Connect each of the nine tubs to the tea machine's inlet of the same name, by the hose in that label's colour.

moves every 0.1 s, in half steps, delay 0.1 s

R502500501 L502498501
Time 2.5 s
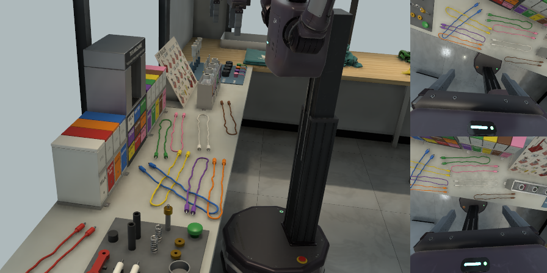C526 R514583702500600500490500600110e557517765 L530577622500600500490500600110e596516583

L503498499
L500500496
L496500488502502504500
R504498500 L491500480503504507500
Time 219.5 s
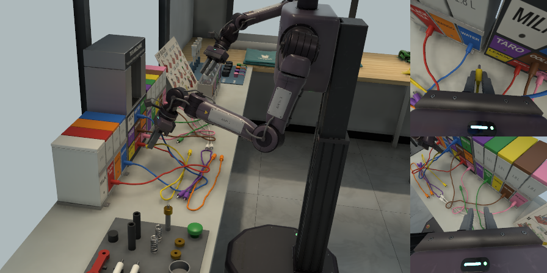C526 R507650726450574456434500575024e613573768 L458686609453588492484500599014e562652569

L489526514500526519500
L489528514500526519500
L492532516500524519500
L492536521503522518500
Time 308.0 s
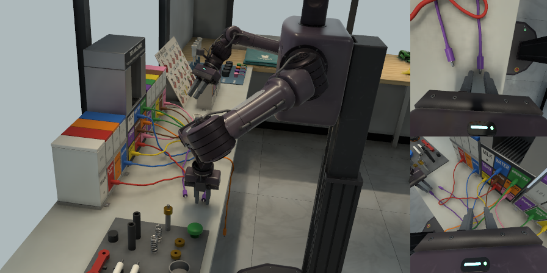C526 R496651651451574454432500574024e603611689 L509705552503599517599499484024e511607473

R500528416503480499500 L486418477508490498500e513452456
R502534405504476498500 L472416462514482499500
R502534402504476498500e439526495 L463424449519476500500
R502534402504476498500e435554479 L457432440522474499500
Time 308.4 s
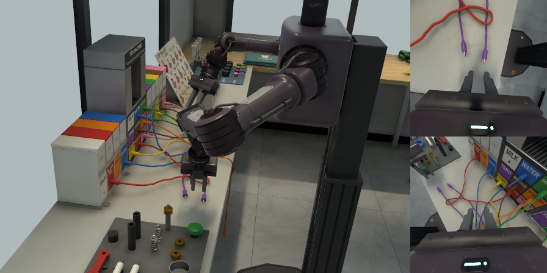C526 R496658633460576449422500562024e595609691 L505689546502597524600500495024e515598462

R502534402504476498500 L455436439522474499500
R500536404503476499500 L454440441522472502500
R500536404503474499500 L452440440522472502500
R500534404504476498500e426536464 L452440440521474504500
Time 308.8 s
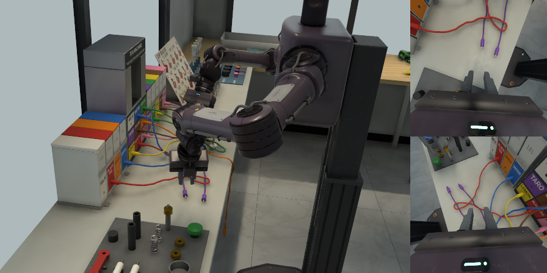C526 R495666612470578445412500547024e582621685 L494675533494591540599499515024e533589446

R500534404504476498500e427530462 L452440440522474506500
R501536407503476499500e432532454 L452440440522472506500
R502536405503476499500e430522454 L453438438521472508500
R501534407503476499500e430516450 L454440441520472510500
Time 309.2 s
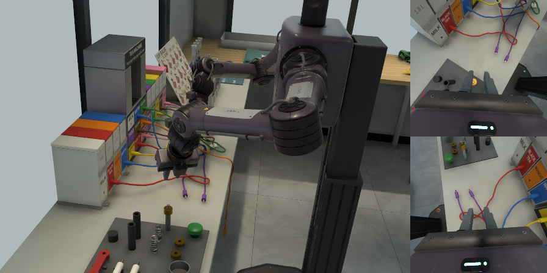C526 R495674590482580442404500529024e567629676 L483661520481583552594499535024e551582438

R502536409503476499500 L456444445518474509500
R503544415504472500500 L465456457513480506500
R502550424504470500500 L479470473509488505500
R502554447503468499500 L490486489
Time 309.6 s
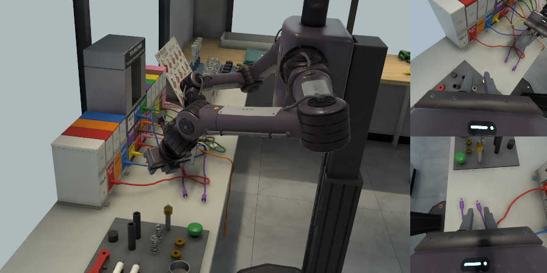C526 R495683571495582443400500509024e553633664 L475651509467575557586499551024e563579436

R505554473500470500500 L498494499502498501500
R505544491500478500500 L502498504
R504528500500484500500
R505512503
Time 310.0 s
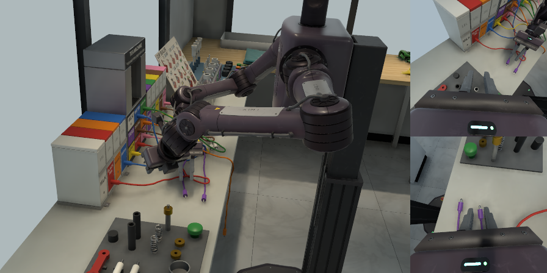C526 R495694565507582443401500489024e545634654 L473650508465574558585499552024e564578436

hold
hold
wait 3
L502498504
L503496507
